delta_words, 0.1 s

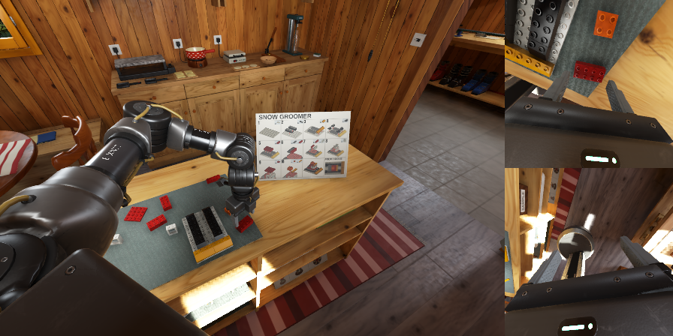R 462 308 135, 0 100 0, 88 0 -47, 110. L -30 621 433, 0 100 0, 70 0 72, 68. Base. Head 28 42. Camera 689, 0 67 74, 100 0 0

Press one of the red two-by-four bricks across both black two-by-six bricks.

R right 0 L right 0 B500500500 E499500
